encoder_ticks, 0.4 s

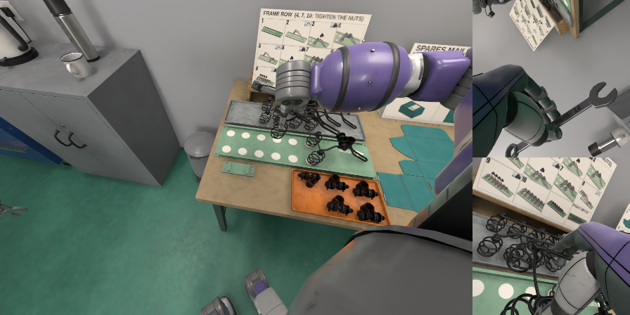R joints 96 77 -90 126 38 -98 115, 421 -397 183, 6 -10 -99, 44 -89 11, 83, tips 14 -2 125, 24 101 125, 6 91 126, -10 43 56. L joints -2 58 13 106 -24 31 -9, 495 345 239, 100 -1 0, 1 100 0, 7, tips 14 -37 125, 22 -59 126, 4 -59 126, -10 -41 66. Torso joints 463. Base. Head -30 55. Camera 135 -36 560, 50 -29 -82, -50 -87 0
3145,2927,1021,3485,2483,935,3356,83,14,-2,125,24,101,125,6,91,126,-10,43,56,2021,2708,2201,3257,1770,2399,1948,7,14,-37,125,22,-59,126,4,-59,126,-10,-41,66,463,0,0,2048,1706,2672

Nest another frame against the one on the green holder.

3078,2935,996,3468,2425,1015,3405,68,18,51,117,22,69,127,6,73,124,-10,43,56,2020,2708,2203,3258,1770,2399,1948,0,15,-54,119,21,-51,123,4,-52,122,-10,-41,65,463,0,0,2048,1706,2672
